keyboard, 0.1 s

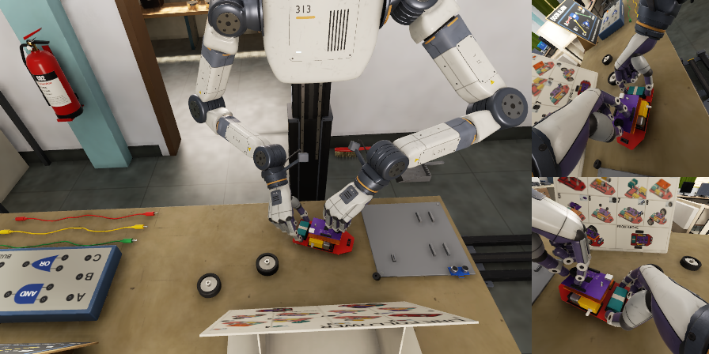R 53 747 551, 51 84 -17, -28 -3 -96, 33, tips 21 14 124, 16 81 125, 6 44 73, -10 40 65, -22 40 58. L 145 701 531, 2 100 1, 93 -2 38, 0, tips 2 -36 124, 29 -58 126, 7 -44 75, -10 -41 67, -21 -40 60. Base. Camera 771, -5 70 72, 100 7 0

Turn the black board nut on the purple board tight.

R> x2 L> z10 thumb 5 2 0 index -5 -2 0
